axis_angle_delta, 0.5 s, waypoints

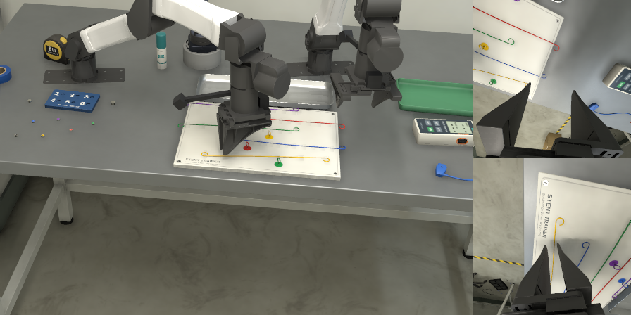R 438 10 836, 6 3 -100, -98 -16 -7, 19. L 397 296 911, 5 -3 -100, 2 100 -3, 75. Camera 1633 -139 1714, -79 12 -60, 12 99 3

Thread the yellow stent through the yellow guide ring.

right position: -0.3 -0.2 -1.4; rotation: 0.06 0.39 -0.92 5.1
